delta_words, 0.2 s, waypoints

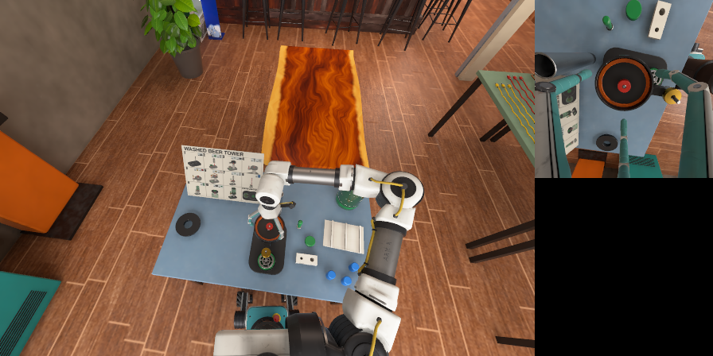R 7 889 327, 0 100 0, -44 1 -90, 135, tips 0 -74 199, 64 37 200, -64 37 200. Base. Camera 1111, 0 85 53, 100 0 0

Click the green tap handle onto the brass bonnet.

R right 4 up 2 near 2 tipaway 0 close 1t500502500i499500500m501500500 B500500500
